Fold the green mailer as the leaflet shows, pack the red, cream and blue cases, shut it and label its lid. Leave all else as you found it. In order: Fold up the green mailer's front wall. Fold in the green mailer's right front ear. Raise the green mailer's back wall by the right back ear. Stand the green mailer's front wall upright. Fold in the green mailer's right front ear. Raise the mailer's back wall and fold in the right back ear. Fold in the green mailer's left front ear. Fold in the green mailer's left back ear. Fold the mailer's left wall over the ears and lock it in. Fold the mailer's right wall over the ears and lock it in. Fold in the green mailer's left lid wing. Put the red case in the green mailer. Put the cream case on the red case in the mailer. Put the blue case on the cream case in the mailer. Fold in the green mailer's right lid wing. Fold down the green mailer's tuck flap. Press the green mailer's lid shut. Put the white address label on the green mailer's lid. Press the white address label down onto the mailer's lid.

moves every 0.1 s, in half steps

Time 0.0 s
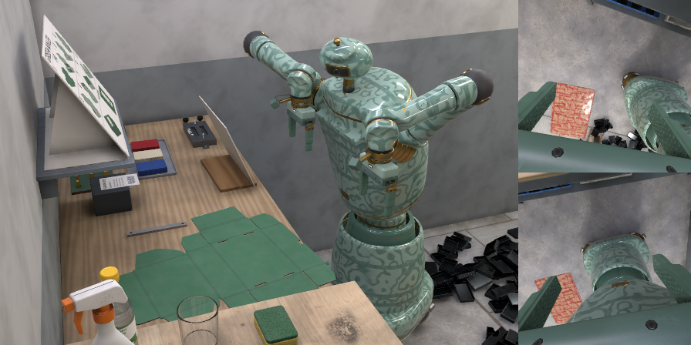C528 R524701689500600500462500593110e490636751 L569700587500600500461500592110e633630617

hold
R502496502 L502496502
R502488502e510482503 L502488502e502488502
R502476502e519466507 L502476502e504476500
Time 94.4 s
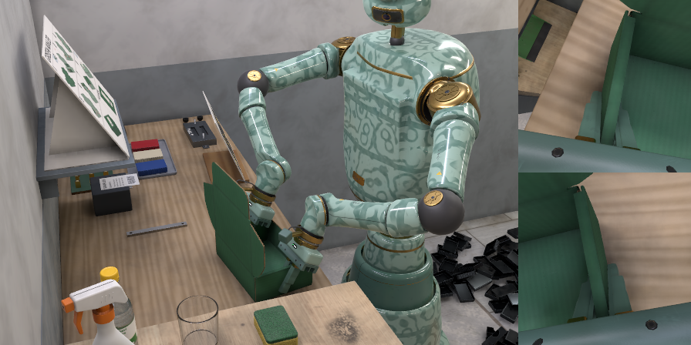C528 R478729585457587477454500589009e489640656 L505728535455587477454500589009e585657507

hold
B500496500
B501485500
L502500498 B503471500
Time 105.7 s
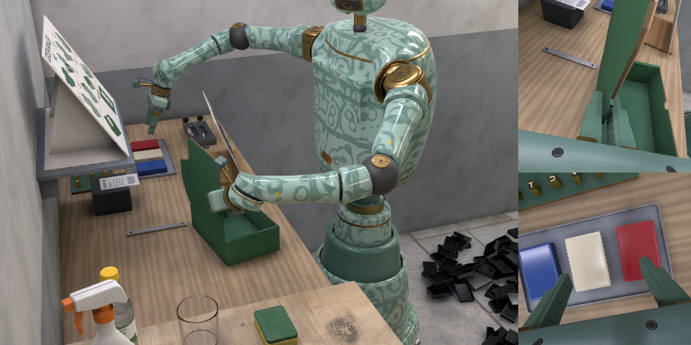C528 R394707735464593490471500596081e477633767 L467688573461554574589500546008e560654542

R482550570497508508500
R488536549498506506500
R496514520500502504500
hold
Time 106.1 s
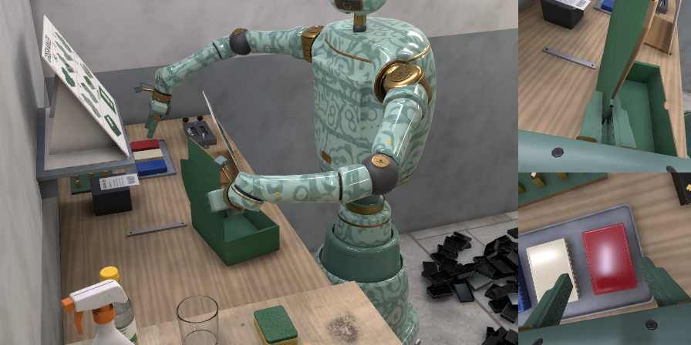C528 R391715746460591490475500597081e477637767 L467688573461554574589500546008e560654542

hold
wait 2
R502500500
hold
hold
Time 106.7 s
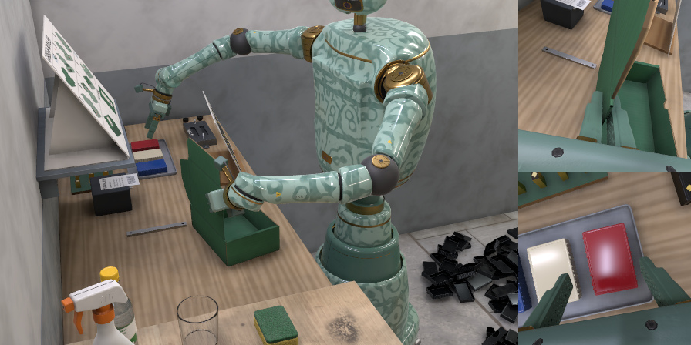C528 R391715746460591490475500597081e478637767 L467688573461554574589500546008e560654542

R494516502
R486534503
R482540501
R482538499
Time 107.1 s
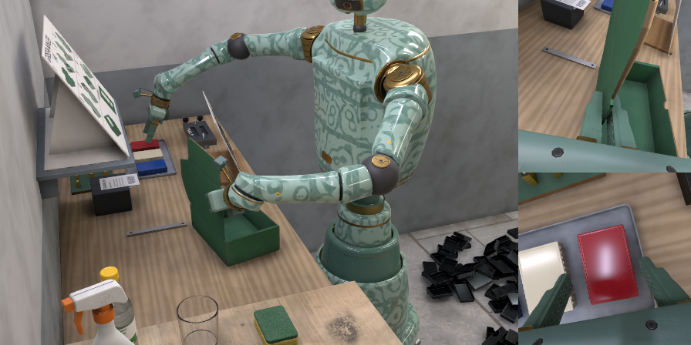C528 R388721746460591490475500597081e475641763 L467688573461554574589500546008e560654542

R486536497
R488532497
R492520499
hold
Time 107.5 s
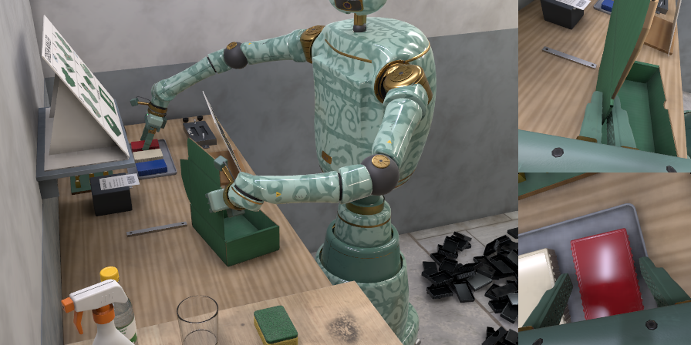C528 R385728746460591490475499597081e473647756 L467688573461554574589500546008e560654542

hold
R500498500500500500481
hold
hold
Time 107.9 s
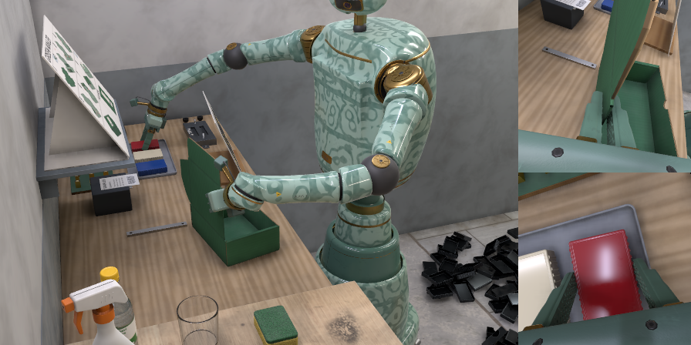C528 R385728746460591490475499597067e473647756 L467688573461554574589500546008e560654542

hold
hold
R502500500500500500492
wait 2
R504470502e501474518
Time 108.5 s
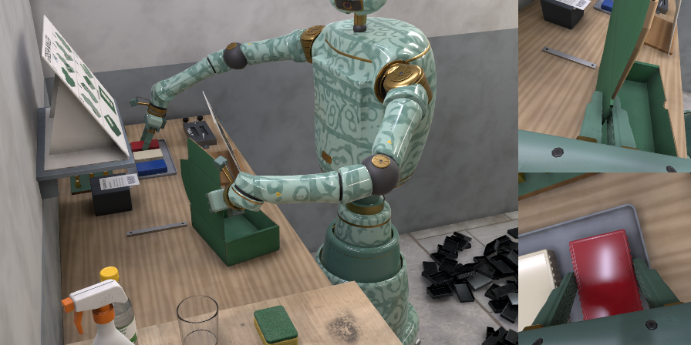C528 R385728746460591490475499597067e473647756 L467688573461554574589500546008e560654542

R508442501e509456535
R513424491500498498500e513448537
R516420471502496496500
R521424442503494494500
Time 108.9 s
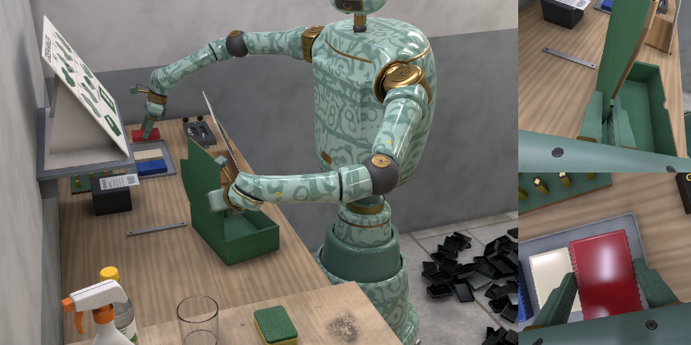C528 R388713743461592490473499596067e475637763 L467688573461554574589500546008e560654542

R525430416503492492500
R532442399503492490500
R539454392503492490500
R547466392503494490500e486474475
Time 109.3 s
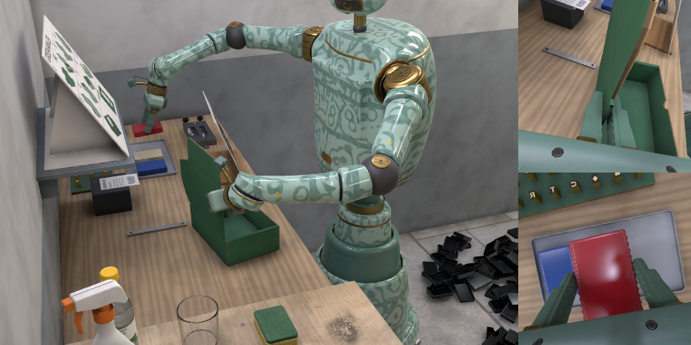C528 R394701723468594491468498595067e473630761 L467688573461554574589500546008e560654542

R553474391501494492500e484472471
R555480391501494492500
R555482391501492492500
R557484391501492492500
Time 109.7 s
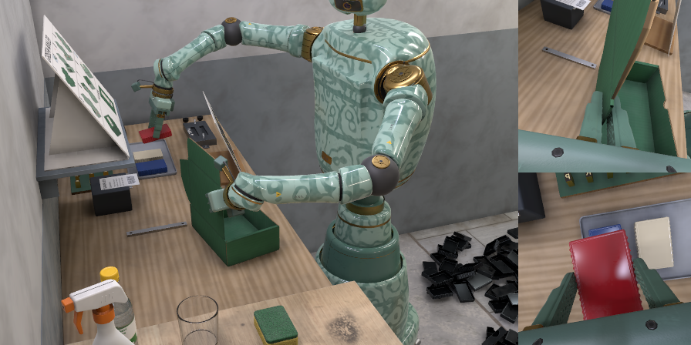C528 R406697699474596491464499593067e469625754 L467688573461554574589500546008e560655542

R555482391501494492500
R555482393503494492500e478476434
R557482393503494492500
R558482395502494494500
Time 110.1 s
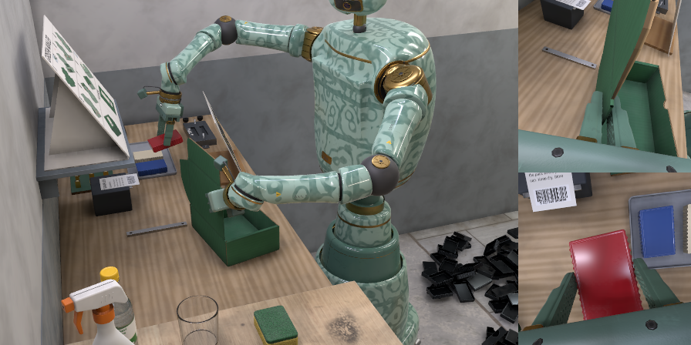C528 R416693679479597492460499592067e465621740 L467688573461554574589500546008e560654542

R562484397502494494500
R570486402502496494500
R577486407500496496500
R583488415
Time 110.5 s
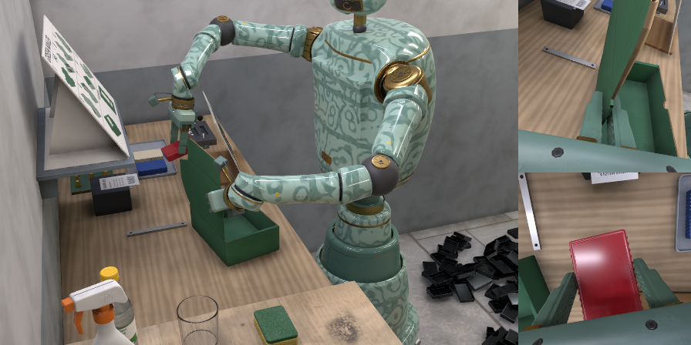C528 R432690654483598492457500590067e463617725 L467688573461554574589500546008e560654542

R590492418e505474435
R590496420
R586498421
R575508416496500504500
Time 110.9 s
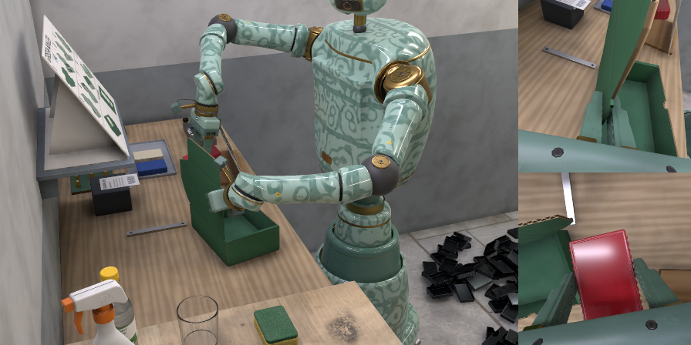C528 R449689639483598492456500590067e465613710 L467688573461554574589500546008e560654542

R565520412495498510500
R553532409493498515500
R541540408491498517500
R535544409489496517500
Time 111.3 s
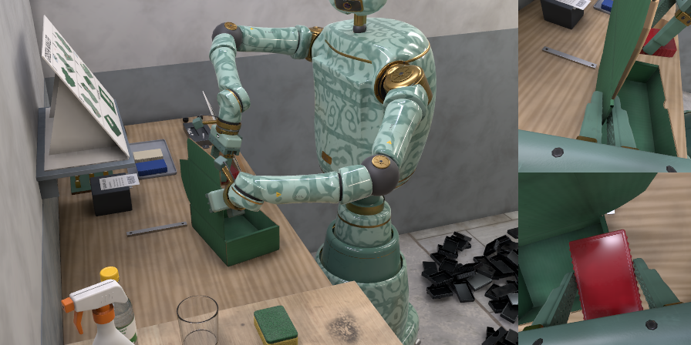C528 R463695617474596488456499590067e470616690 L467688573461554574589500546008e560654542

R529546413489496517500
R524554428491498515500
R518564446493498513500
R508574471
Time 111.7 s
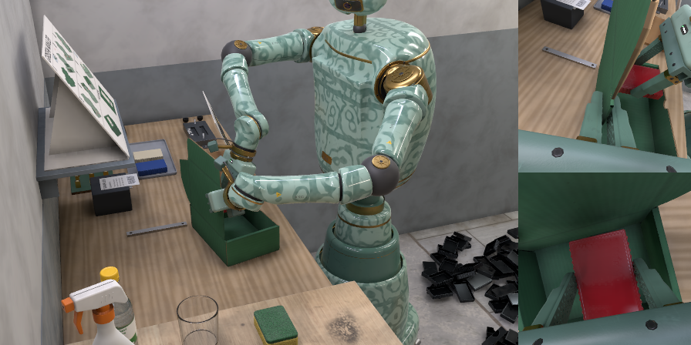C528 R469707601464592482454499589067e477626675 L467688573461554574589500546008e560654542

R499578492
R496576500
R496570502e508564501
R498550502e506552503
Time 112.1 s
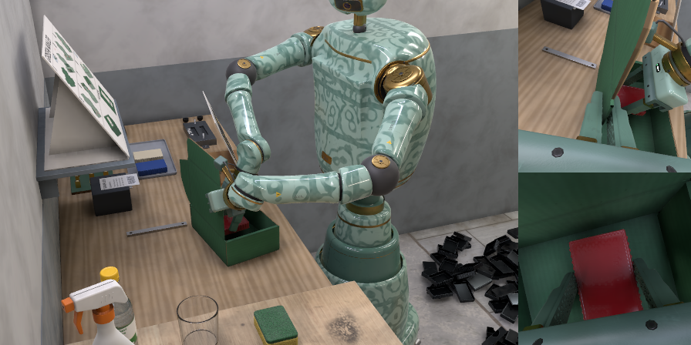C528 R469724600464591481453500588067e480639673 L467688573461554574589500546008e560654542

R498532502500500502512
R498514502
R500504502
hold
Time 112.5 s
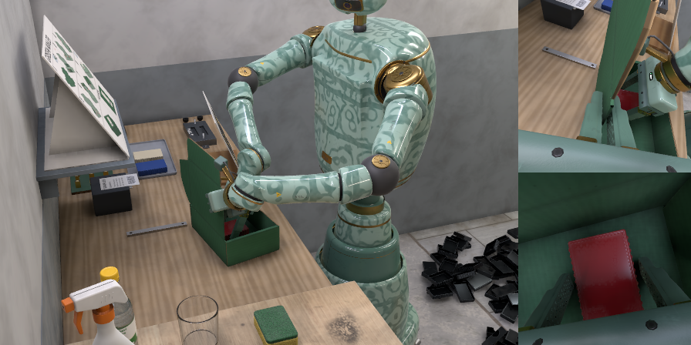C528 R468728600463591482453499588079e481643673 L467688573461554574589500546008e560654542

hold
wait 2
R504462504500500500503
R508426505
R511410507
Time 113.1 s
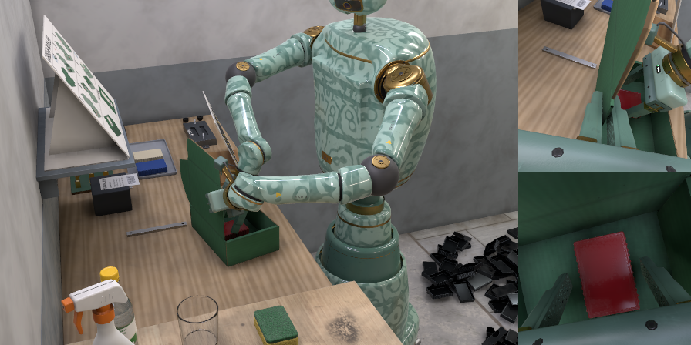C528 R469721601463591481453499588082e479638674 L467688573461554574589500546008e560654542

R509410511
R498412528502500494500
R484416553505502490500e468432553
R470428579509502485500e464440571
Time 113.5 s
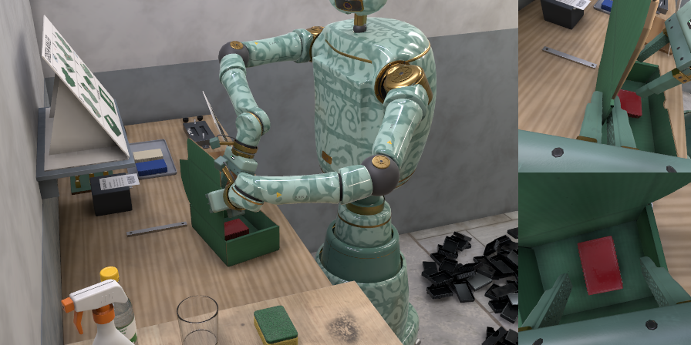C528 R469702607466593483454500589082e473624682 L467688573461554575589500546008e560654542

R462442593510502481500e463452587
R452450600510504479500e466466595
R446456601508504481500
R438468595507502485500
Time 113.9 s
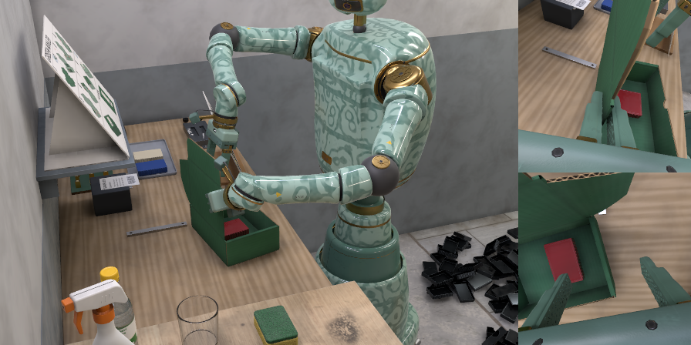C528 R459691627479597489456500590082e466616702 L467688573461554574589500546008e560655542

R427480592505500490500
R417492587503500494500
R413500583
R412506581502502500500
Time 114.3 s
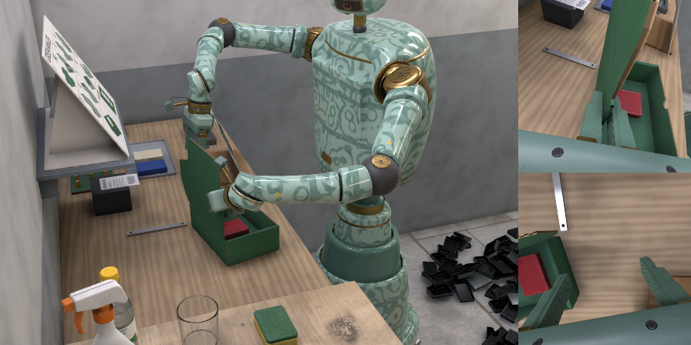C528 R441689646484598491456501590082e463618719 L467688573461554574589500546008e560655542

R415508583
R421512589500504502500
R427514594498504504500
R436518600498506504500
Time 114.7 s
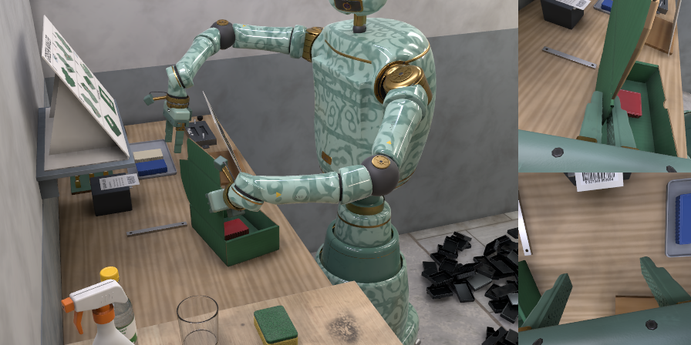C528 R424692665483598492458501591082e463622733 L467688573461554574589500546008e560655542

R442520603500506506500
R446522605500508506500e515512561
R448522603498508504500e517512555
R448522603498508504500e516516549
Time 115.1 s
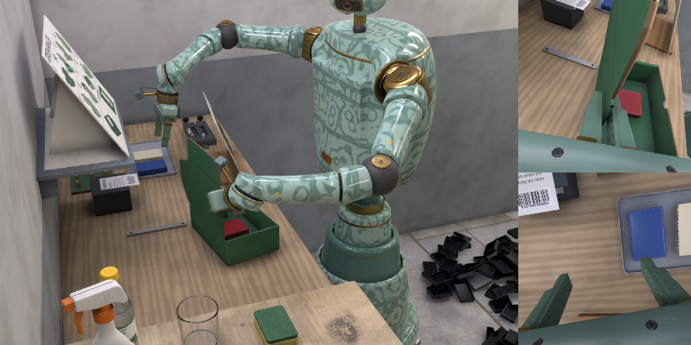C528 R412697687480598492462500593082e466626747 L467688573461554574589500546008e560654542

R450524600498506506500
R456530596498506506500
R461534587498506504500
R467540581500506504500
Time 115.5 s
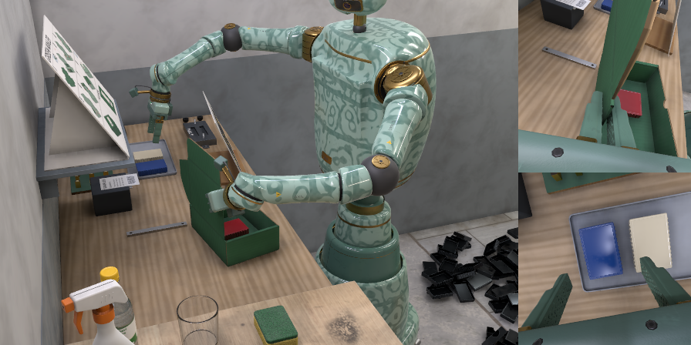C528 R402703708476597492467500594082e470631755 L467688573461554574589500546008e560654542

R472544575500506504500
R476548570498506504500
R479546564498506504500
R489528539
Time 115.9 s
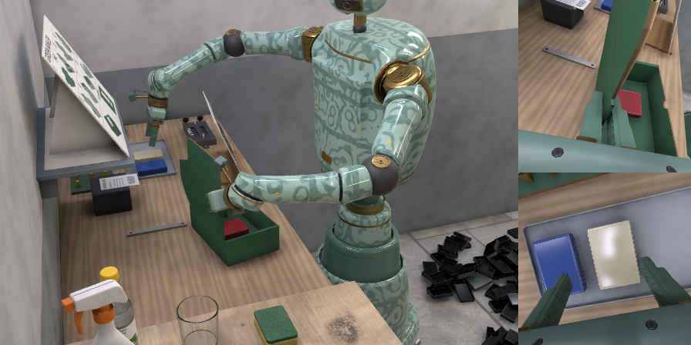C528 R396714723474596492471500596082e472637758 L467688573461554574589500546008e560654542

R497508514
hold
hold
R498518498
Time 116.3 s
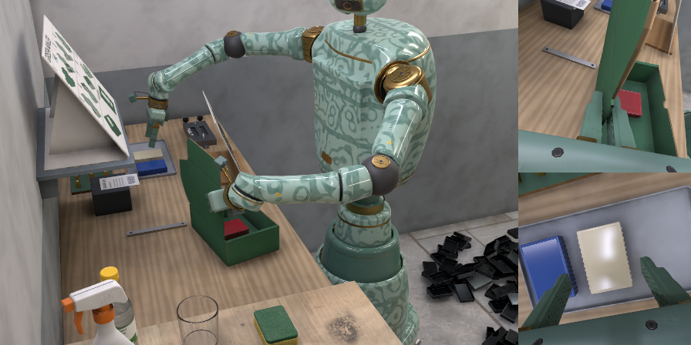C528 R396715725473596492471500596082e472637758 L467688573461554574589500546008e560654542

R494536497
R492542495e490516475
R492538497
R492536497
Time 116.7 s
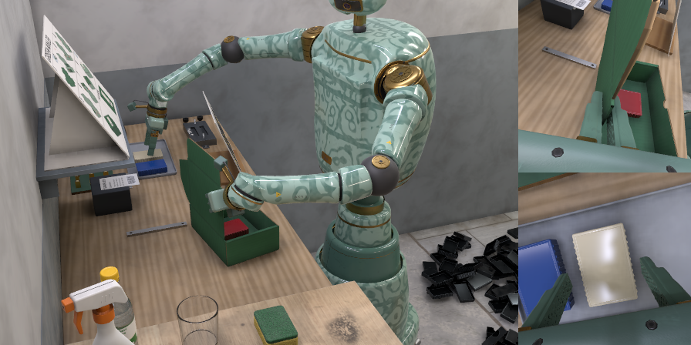C528 R394723724473596492471500596082e470641753 L467688573461554574589500546008e560655542

R492534499
R494520498
R498506498
hold
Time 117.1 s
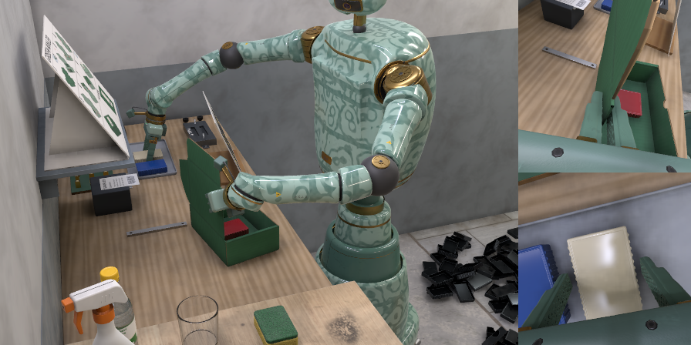C528 R392728724473596492471500596082e469645750 L467688573461554574589500546008e560655542

hold
R502500500500500500480
hold
hold
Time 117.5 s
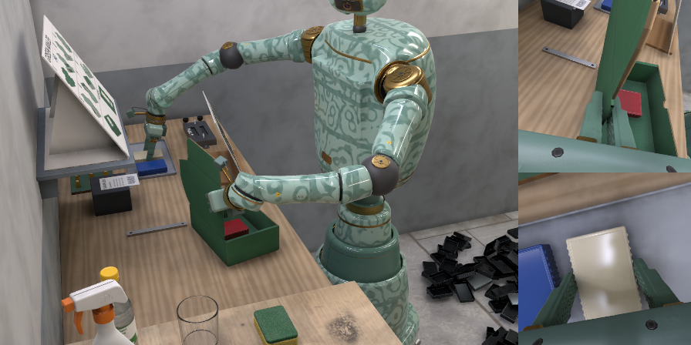C528 R393728724473596492471500596067e469645750 L467688573461554574589500546008e560655542

hold
hold
R500498502500500500492
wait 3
R504470500
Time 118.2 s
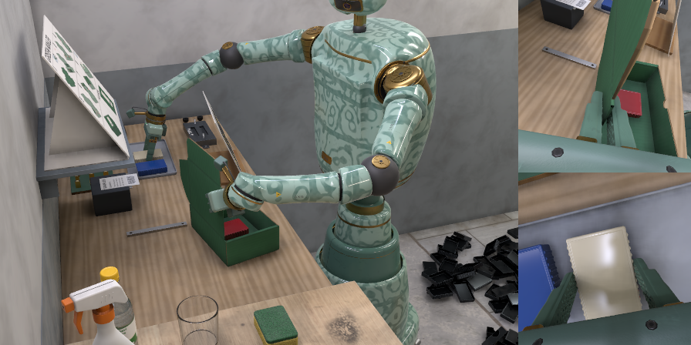C528 R392728724473596492471500596067e469645750 L467688573461554574589500546008e560655542

R508442499
R511426491
R516422475500498498500
R521424444502494496500
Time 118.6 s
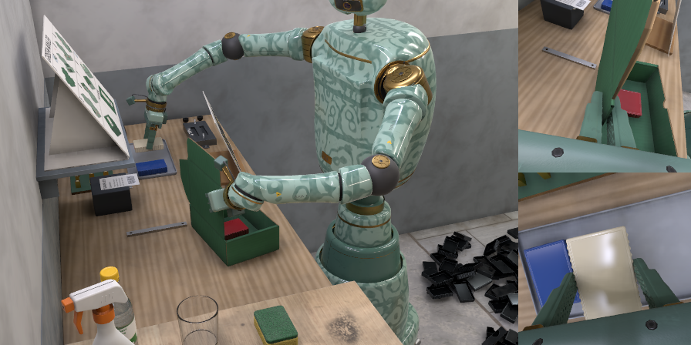C528 R395714721473596492471500596067e470637756 L467688573461554574589500546008e560655542

R527430417502492496500e491458485
R536440403502492496500
R546450400502492496500
R552464399502492494500
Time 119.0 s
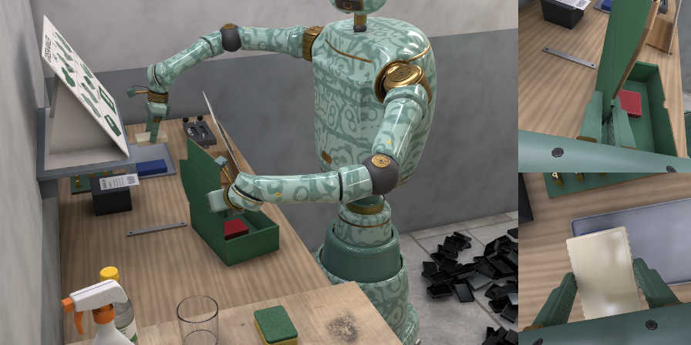C528 R402701702476597492465499594067e468629752 L467688573461554574589500546008e560654542

R556470399502492494500
R558474399502492496500
R560476399502492496500e486476451
R560476399500492494500e485476443
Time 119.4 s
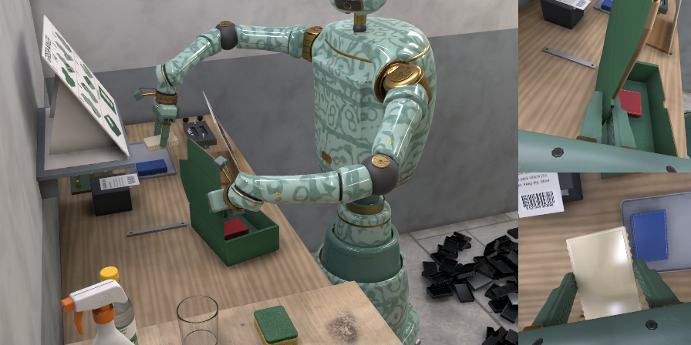C528 R414695680480598492460499592067e465625742 L467688573461554574589500546008e560654542

R562476399500492494500
R566480402502494496500
R573482406502496498500
R577484413500496498500
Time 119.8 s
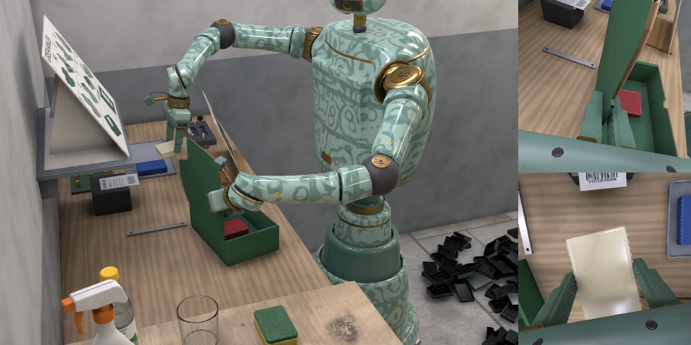C528 R428691659483598493456499590067e463621728 L467688573461554574589500546008e560654542

R583488417
R588490421
R590494420
R584500419
